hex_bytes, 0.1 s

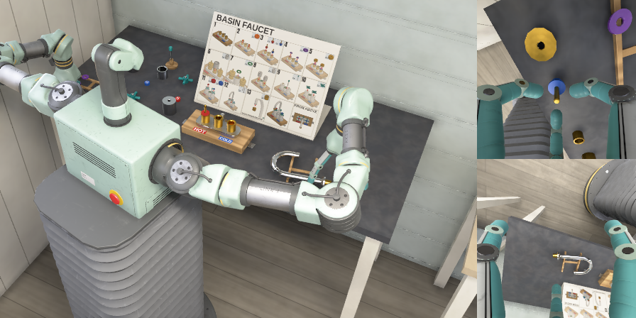R 308 1097 1060, 0 100 0, -80 0 60, 142, tips 0 -82 147, 71 41 147, -71 41 147. L -567 1326 1623, 0 100 0, 27 0 96, 41, tips 0 28 133, 25 -14 133, -25 -15 133. Base. Camera 2205, 2 71 71, 100 -3 0

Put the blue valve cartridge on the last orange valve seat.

8008008008008008000008008008008008008008008008007FF7FC852800800800BB6800800800800800800800800800800800800
